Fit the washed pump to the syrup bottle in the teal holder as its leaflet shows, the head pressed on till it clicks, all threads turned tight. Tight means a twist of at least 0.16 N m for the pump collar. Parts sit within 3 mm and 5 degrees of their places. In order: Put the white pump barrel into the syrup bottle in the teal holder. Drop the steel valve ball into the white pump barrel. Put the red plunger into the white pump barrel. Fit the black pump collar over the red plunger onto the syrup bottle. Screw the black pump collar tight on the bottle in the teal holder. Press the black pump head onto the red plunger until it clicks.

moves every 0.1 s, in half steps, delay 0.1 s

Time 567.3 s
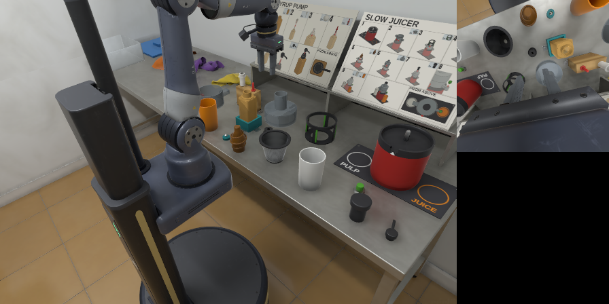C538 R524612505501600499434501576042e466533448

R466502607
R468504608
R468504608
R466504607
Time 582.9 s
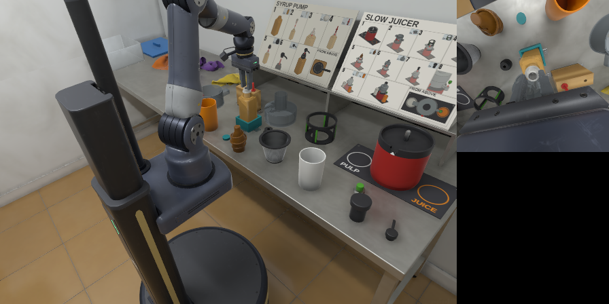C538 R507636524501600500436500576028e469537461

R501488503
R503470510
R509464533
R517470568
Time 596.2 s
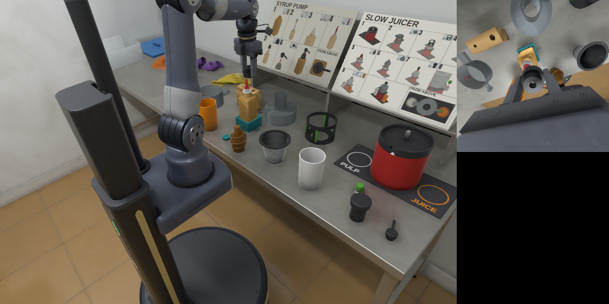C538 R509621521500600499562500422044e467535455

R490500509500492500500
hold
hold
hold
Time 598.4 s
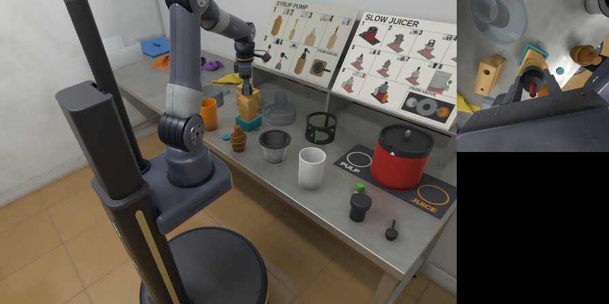C538 R507641524500600500488500401044e471537463

R501502498500508500500
hold
hold
R501502498500524500500
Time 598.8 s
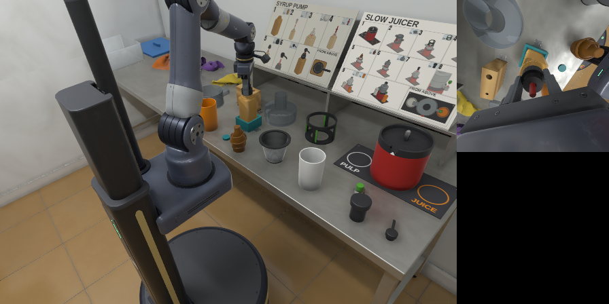C538 R507641524500600500480500402044e471537463

R501502498500554500500
R501502498500580500500
R501502498500596500500
R499502497498602499500
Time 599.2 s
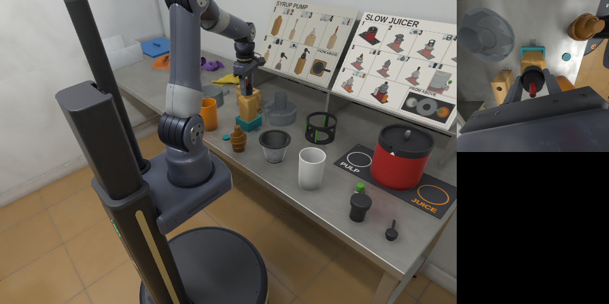C538 R507641524500600500439500421044e471537463

R499502497498604499500
R499502497500606500500
R501502498500606500500
R501502498498606499500
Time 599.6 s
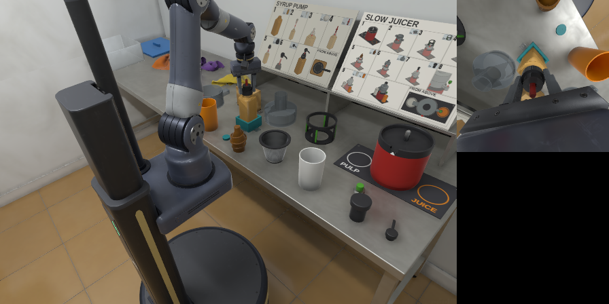C538 R507641524500600500401500487044e471537463

R501502498498606499500
R499502497498606499500
R499502497498604499500
R499502497499604497500
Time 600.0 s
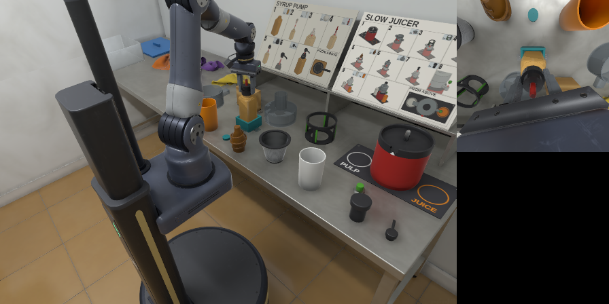C538 R507641524500600500421500561044e471538463

R501502498498606499500
R501502498498604499500
R501502498498604499500
R499502497498606499500
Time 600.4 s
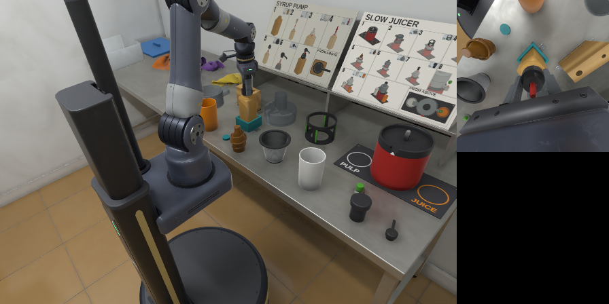C538 R507641524500600500487500599044e471538463

R501502498498604499500
R501502498498604499500
R501502498498606499500
R499502497498606499500
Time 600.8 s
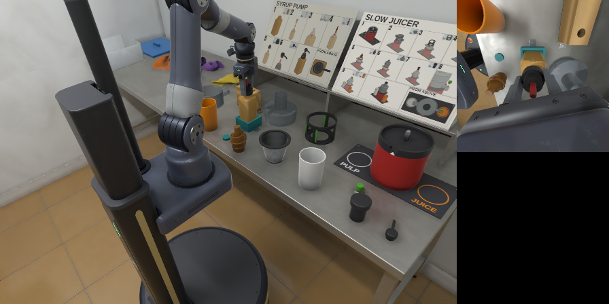C538 R507641524500600500561500579044e471538463

R499502497498606499500
R499502497498604499500
R501502498498602499500
R501500498499584502500
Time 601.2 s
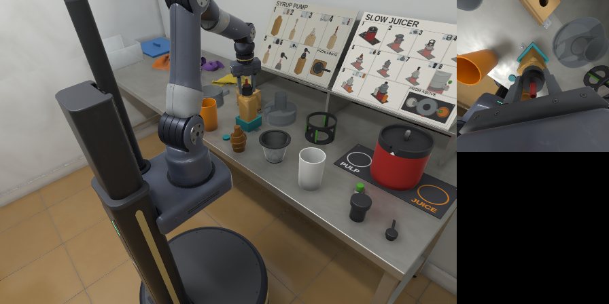C538 R507642524500600500599500513044e471538463

R501500498499560502500
R499500497500532500500
hold
hold
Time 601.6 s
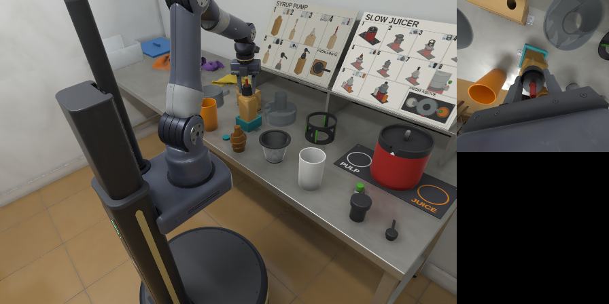C538 R507642524500600501597500475044e471538463

hold
R500500500499500502510
hold
R501500498
hold
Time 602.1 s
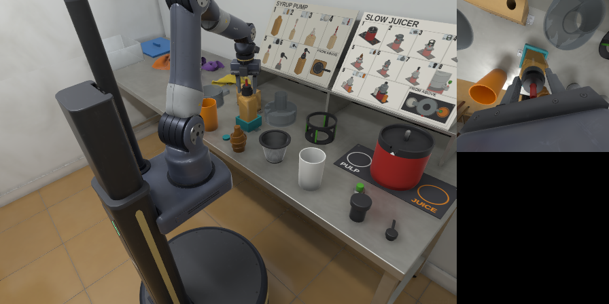C538 R507642525500600500597500475054e471538463

R499500497500486500500
R499498497500458500500
R501498498500430500500
R501498498500408500500
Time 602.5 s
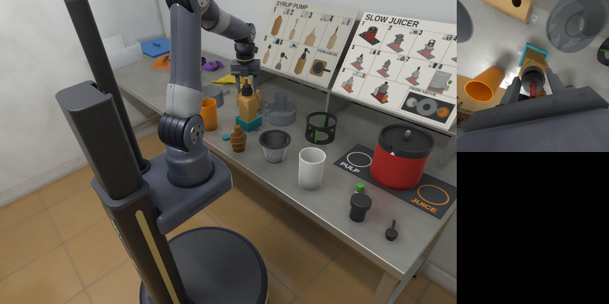C538 R507642524500600500599500489054e471538463

R501500498500394500500
R499500497500392500500
R499498497501390503500
R501498498501390503500
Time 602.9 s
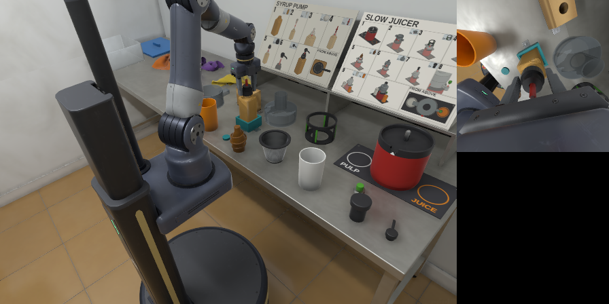C538 R507642524500600500581500559054e471538463

R503498499500390500500
R501500498500390500500
R499500497499390502500
R499498497499392502500
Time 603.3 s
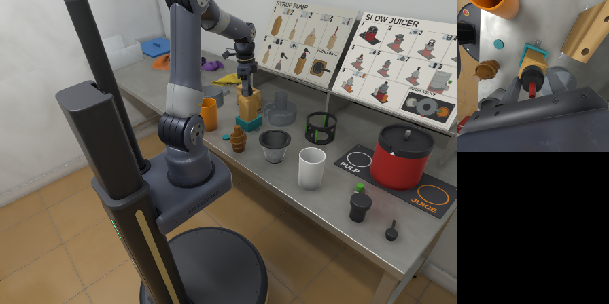C538 R507642524500600500511500599054e471538463

R501498498502390501500
R501498498502390501500
R501500498500388500500
R500500500500390500500
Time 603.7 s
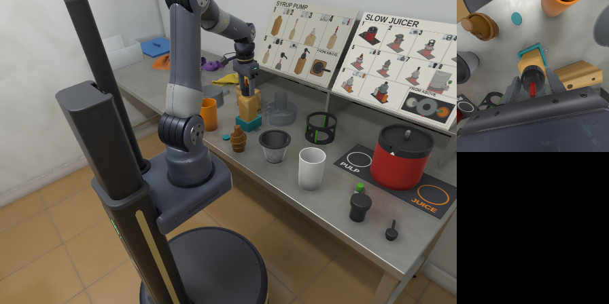C538 R507642524500600500435500576054e471538463

R501498498499392502500
R501498498499390502500
R501498498502390501500
R499500497502390501500
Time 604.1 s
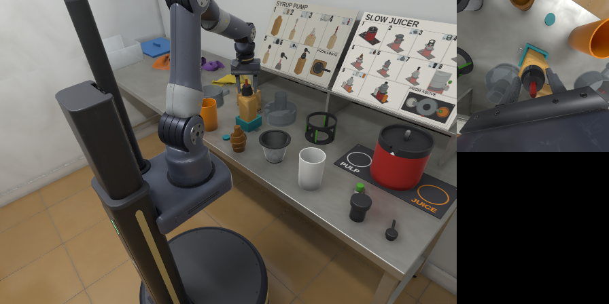C538 R507641524500600500400500504054e471538463

R499500497500402500500
R501500498500422500500
R501498498500450500500
hold
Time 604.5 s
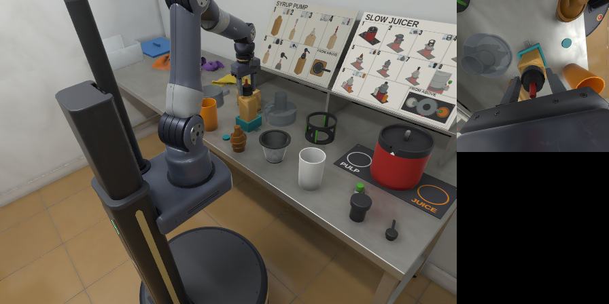C538 R507642524500600500422500438054e471538463

R500498500500496500500
hold
hold
R499500497500500500486
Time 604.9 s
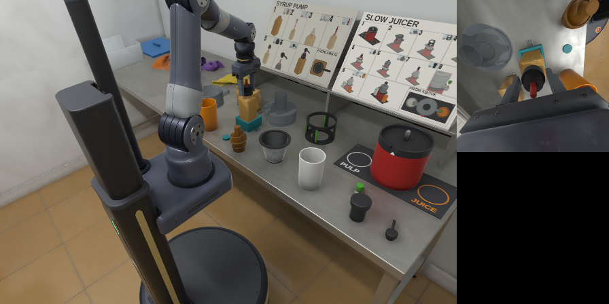C538 R507641524500600500428500431054e471538463

hold
hold
R501498498
R501498498500516500500
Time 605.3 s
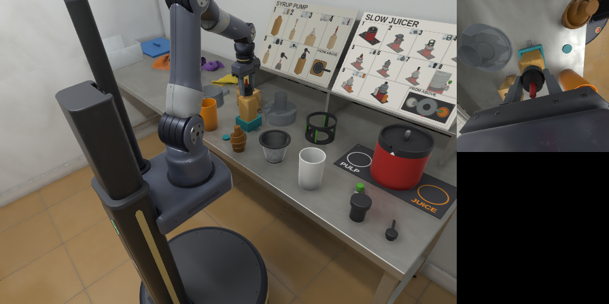C538 R507642524500600500428500431044e471538463

R501498498500542500493
R501498498500568500504
R501498498500592500500
R499498497501604498500
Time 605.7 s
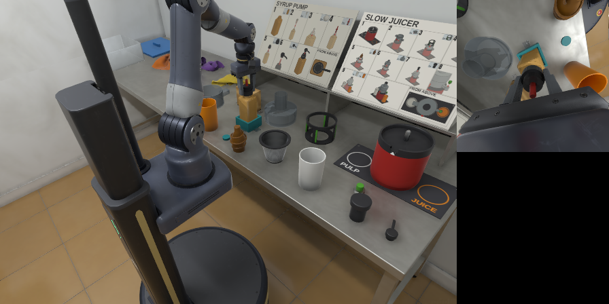C538 R507642524500600500411500454044e471538463

R499500497501610498500
R501500498498610499500
R501500498498610499500
R501498498500610500500
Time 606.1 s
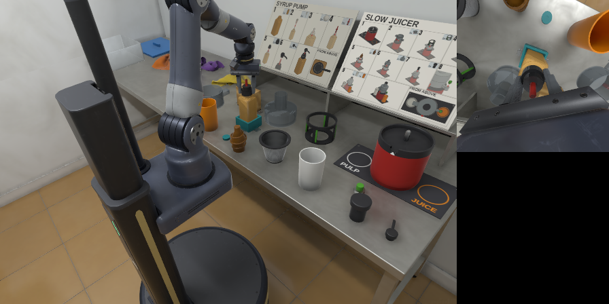C538 R507642524500600500405500532044e471538463

R499498497501610498500
R501500498499610497500
R501500498498610499500
R501500498498610499500
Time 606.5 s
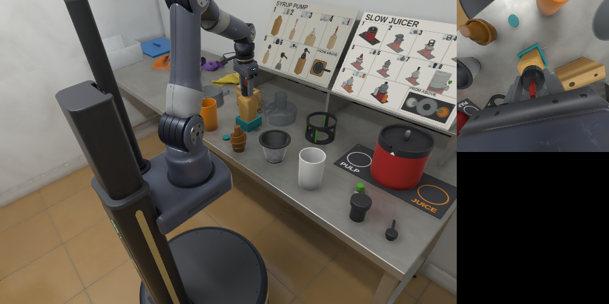C538 R507642524500600500459500591044e471538463

R501500498498610499500
R499500497498610499500
R499500497498610499500
R499500497498610499500
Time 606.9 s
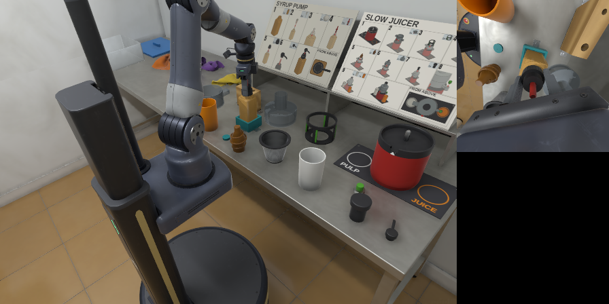C538 R507642524500600500540500592044e471538463

R501500498498610499500
R501500498498608499500
R499500497500610500500
R499500497500598500500
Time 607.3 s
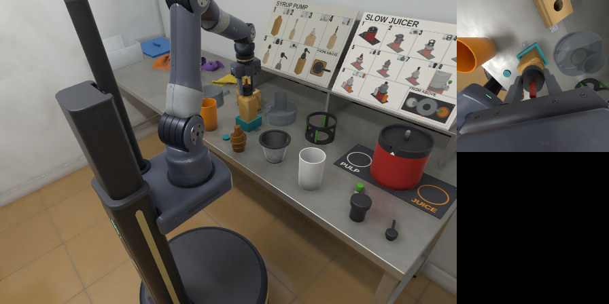C538 R507642524500600500594500534044e471538463

R501500498500576500500
R501498498499548502500
R501498498499520502500
hold
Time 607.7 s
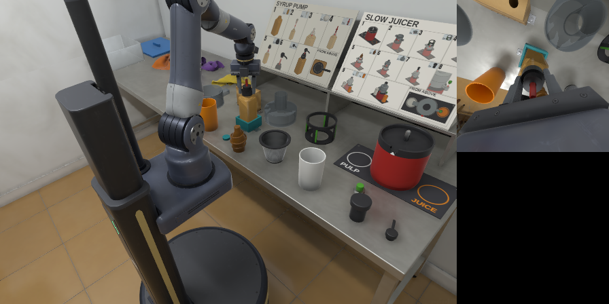C538 R507642524500600500597500477044e471538463

hold
R499498497500500500510
hold
hold
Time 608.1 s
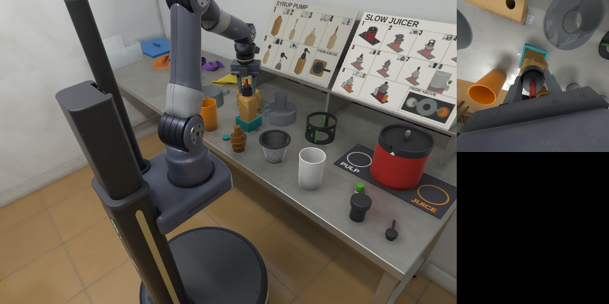C538 R507642524500600500597500475045e471538463

hold
R501500498500496500500
R501500498500472500500
R501500498500444500500
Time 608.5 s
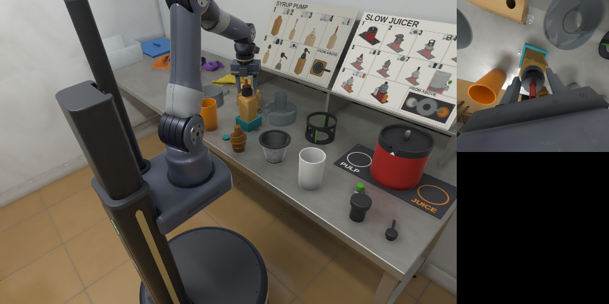C538 R507642524500600500597500476054e471538463

R500498500500418500500
R498498499501400503500
R499500497501392503500
R501500498500392500500
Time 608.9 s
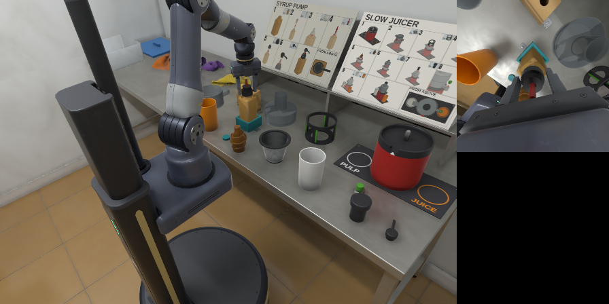C538 R507642524500600500595500532054e471538463

R501498498500390500500
R501498498499390502500
R501500498501388503500
R501500498502390501500
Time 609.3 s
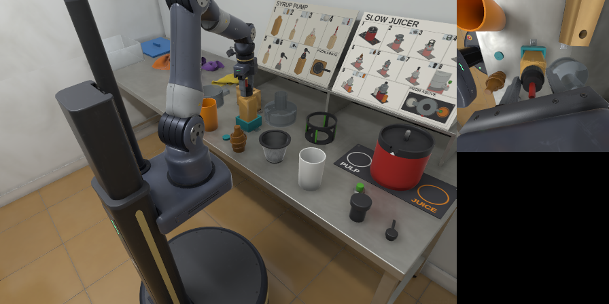C538 R507642524500600500541500591054e471538463

R499498497500390500500
R499498497500390500500
R501500498500390500500
R501500498499392502500
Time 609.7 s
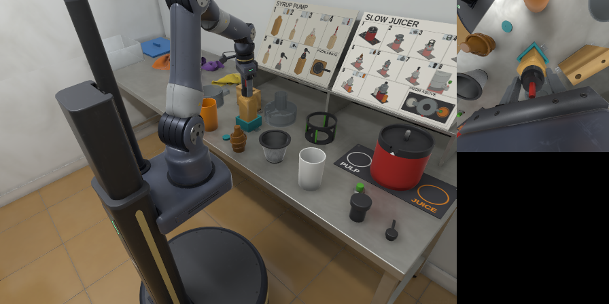C538 R507642524500600500460500592054e471538463

R500498500499390502500
R500498500502390501500
R501500498502390501500
R501500498500390500500
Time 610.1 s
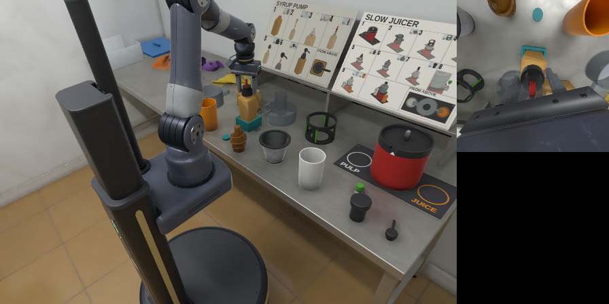C538 R507642524500600500406500535054e471538463

R501498498500392500500
R499498497499394502500
R499500497499412502500
R501500498500436500500
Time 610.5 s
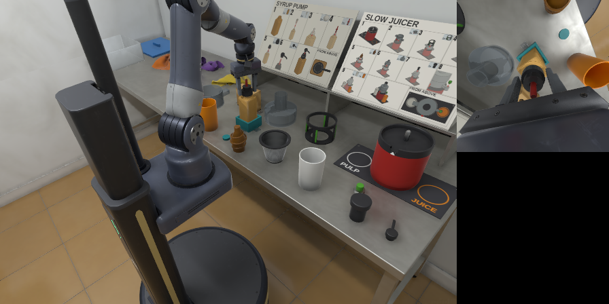C538 R507642524500600500410500455054e471538463

R501498498500466500500
hold
hold
R501500498502500501500
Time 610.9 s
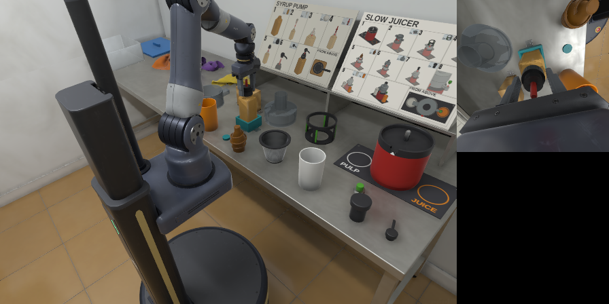C538 R507642524500600500428500431054e471538463

hold
R499498497500500500500
R498498499500500500486
R500500500
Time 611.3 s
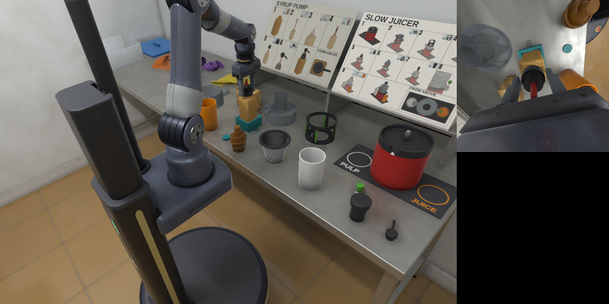C538 R507642524500600500428500431054e471538463

hold
hold
R501500498500504500500
R501500498500528500494
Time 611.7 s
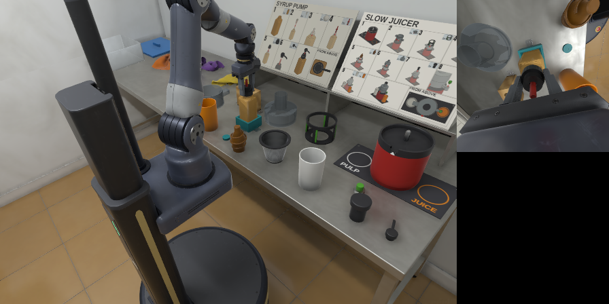C538 R507642524500600500428500431044e471538463

R501500498501556498500
R501500498499582497500
R501500498498600499500
R501500498500608500500
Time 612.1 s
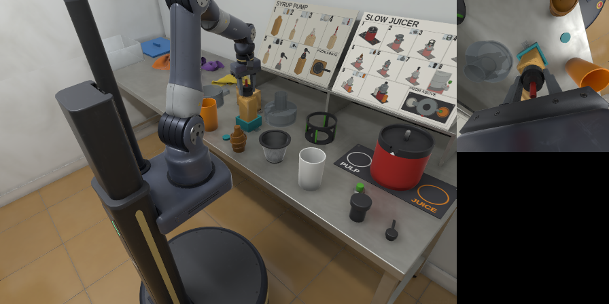C538 R507642524500600500407500463044e471538463

R501500498501610498500
R499500497501610498500
R501500498498612499500
R501500498498610499500
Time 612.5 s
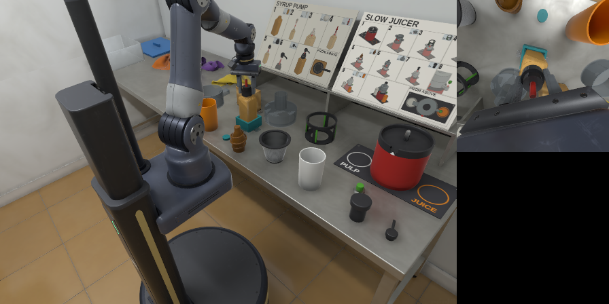C538 R507642524500600500409500542044e471538463

R501500498498610499500
R499500497501610498500
R499500497499612497500
R499500497498612499500
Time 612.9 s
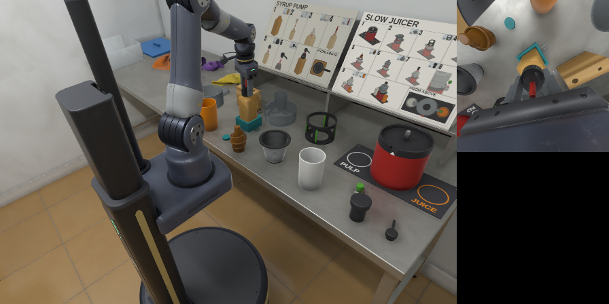C538 R507642524500600500469500595044e471538463

R501500498498610499500
R501500498498610499500
R501500498498610499500
R499500497498612499500
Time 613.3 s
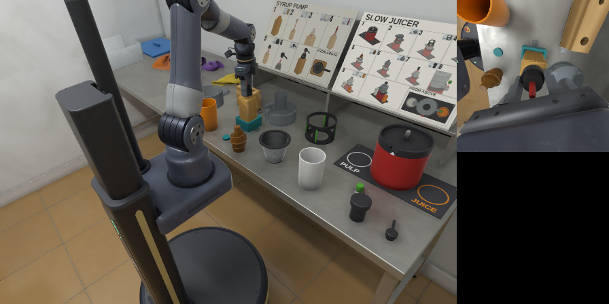C538 R507642524500600500549500587044e471538463

R499500497500608500500
R499500497500590500500
R501500498500566500500
R501500498500538500500
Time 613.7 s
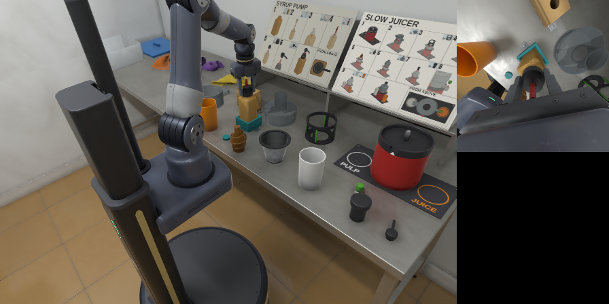C538 R507642524500600500595500531045e471538463

hold
hold
R500500500500504500510
hold
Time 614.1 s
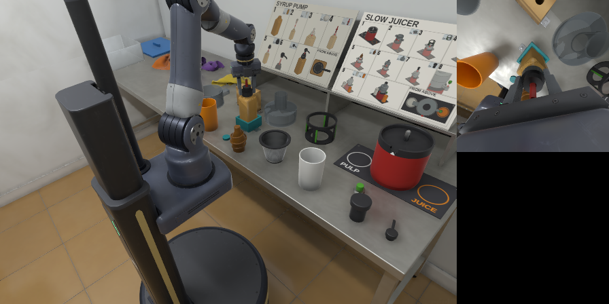C538 R507642524500600500599500516044e471538463

hold
hold
R501494498
R501476498
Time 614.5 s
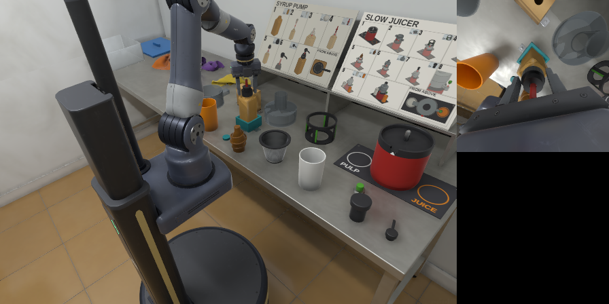C538 R507643524500600500599500514054e471538464

R501450498
R499422497
R503406493500498500500
R521422463500490500500
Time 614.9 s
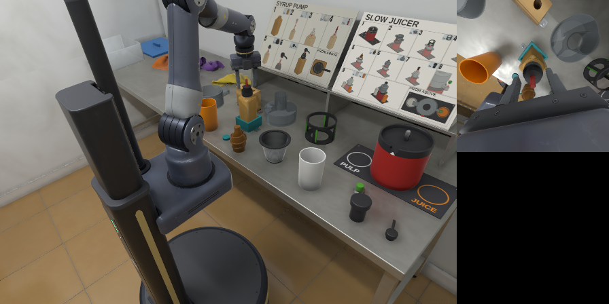C538 R507632524500600500599500514054e469536459

R540450429499480502500
R552474408499464502500
R553488405500452500500
R554494403500444500500
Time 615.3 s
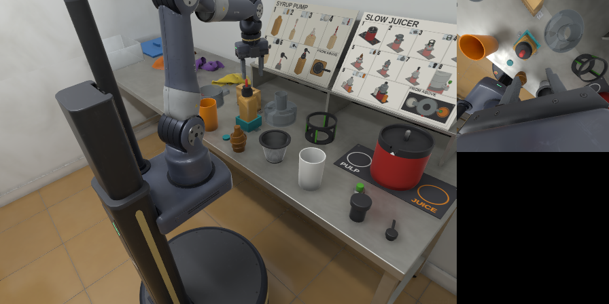C538 R514620512500600500596500529054e465534449

R555496405500440500500
R556500404498438499500
R554502403498440499500
R556500404500440500500
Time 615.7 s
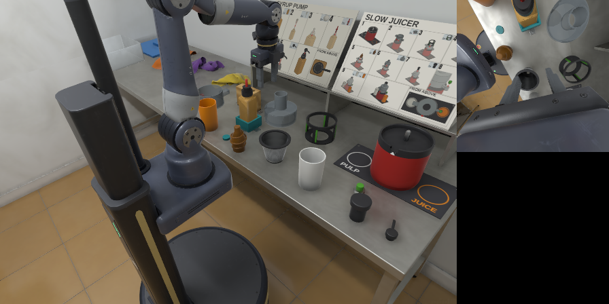C538 R526619491500600500574500567054e463533443

R555500405500440500500
R556500404498438499500
R556502404498438499500
R556502404500440500500
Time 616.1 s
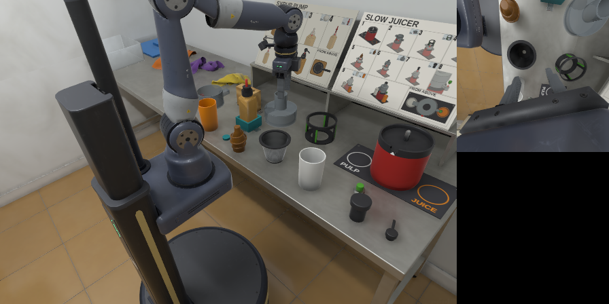C538 R538619471500600500537500593054e465533440

R556500404500440500500
R556500404500440500500
R555502405498440499500
R556502404498438499500
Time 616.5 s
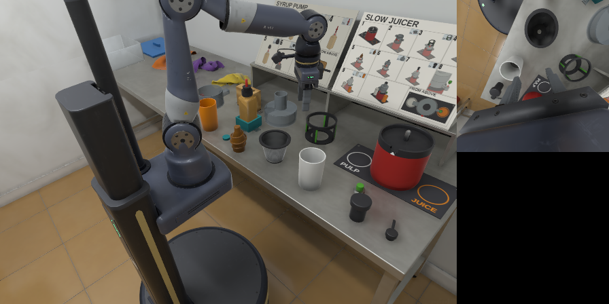C538 R550619450499600501493499600054e471533438

R556500404501438498500
R555502405501440498500
R555504405498440499500
R554506407498440499500
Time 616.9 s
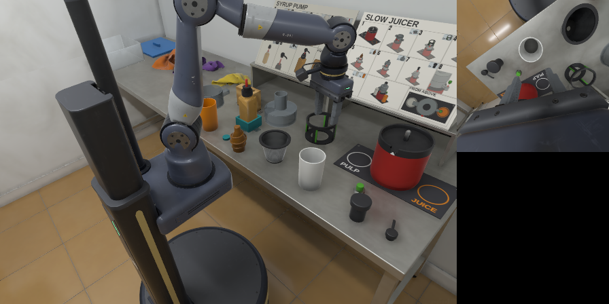C538 R562619429500600501449499586054e482536434

R554510409500444500500
R551516410500454500500
R550522412498466499500
R549530416499482497500
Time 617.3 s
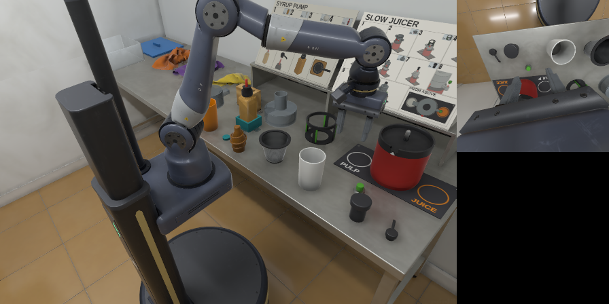C538 R574622409499600501419499559054e495542427

R545536421
R542544424
R540552428500500500500
R537560437
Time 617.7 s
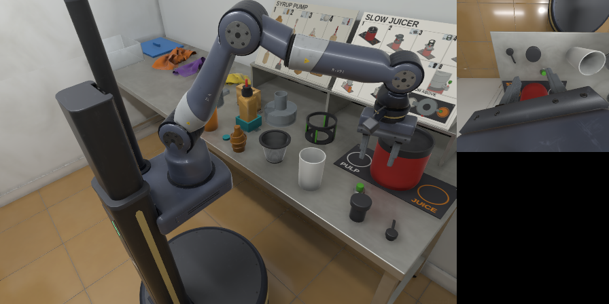C538 R584629391500600500415500553054e507550418

R532566444
R526572454
R521578463
R515582472
